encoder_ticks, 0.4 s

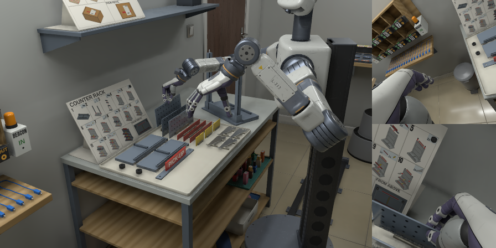R joints 64 40 -68 93 40 -70 77, 664 -178 146, 9 25 -97, 94 -34 0, 0, tips 14 40 123, 22 53 125, 5 53 124, -10 43 56, -20 38 54. L joints -35 73 79 111 87 -97 5, 363 532 383, 0 0 -100, -100 0 0, 96, tips 15 12 123, 21 -106 124, 4 -106 125, -13 -107 122, -28 -104 102. Torso joints 720. Base. Camera 252 1544 791, 17 -90 -40, -98 -17 -2
2775,2504,1274,3108,2501,1254,2929,0,14,40,123,22,53,125,5,53,124,-10,43,56,-20,38,54,1651,2884,2942,3315,3043,940,2107,96,15,12,123,21,-106,124,4,-106,125,-13,-107,122,-28,-104,102,720,0,0,2048

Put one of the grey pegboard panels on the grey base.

2787,2571,1306,3151,2552,1285,2866,0,18,66,111,20,38,119,5,42,119,-10,44,55,-20,38,54,1651,2884,2943,3316,3043,939,2107,96,15,12,123,21,-106,124,4,-106,125,-13,-107,122,-28,-104,102,720,0,0,2048
